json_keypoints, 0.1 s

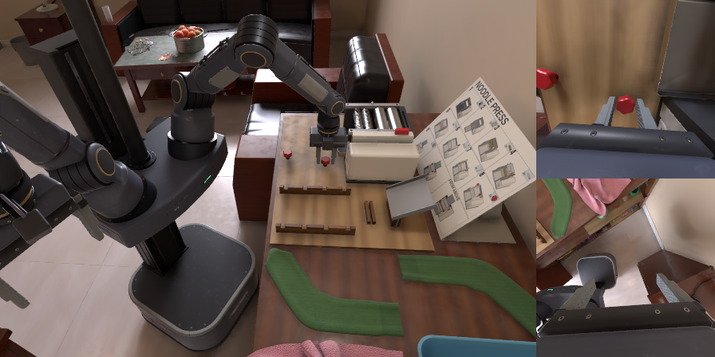R 363 -406 394, 0 0 -100, 0 -100 0, 110. L 448 352 34, 0 0 -100, 91 42 0, 37. Base. Camera 766 -461 786, -41 59 -69, 85 52 -6
{"right": {"points": [363.6, -406.1, 514.0, 363.4, -340.9, 394.0, 363.4, -470.9, 393.9]}, "left": {"points": [448.9, 352.0, 153.5, 474.1, 363.9, 33.4, 422.6, 339.7, 33.7]}, "base": [0.0, 0.0, 0.000]}

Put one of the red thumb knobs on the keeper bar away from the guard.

{"right": {"points": [363.3, -406.0, 514.0, 363.2, -340.8, 394.1, 363.2, -470.8, 394.0]}, "left": {"points": [448.5, 351.3, 154.0, 465.1, 359.0, 34.0, 431.4, 343.2, 34.1]}, "base": [0.0, -0.1, -0.001]}
